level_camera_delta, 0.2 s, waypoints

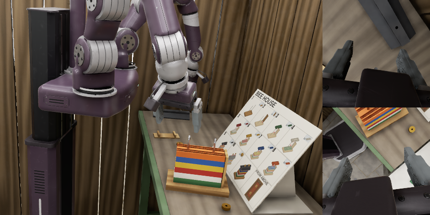R 71 292 791, 20 89 42, 91 -1 -42, 94. L 139 428 1508, -17 97 17, 71 0 71, 78. Base. Camera 555, 3 31 95, 100 -9 0

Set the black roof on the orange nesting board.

L496503513501482501500 B500500500
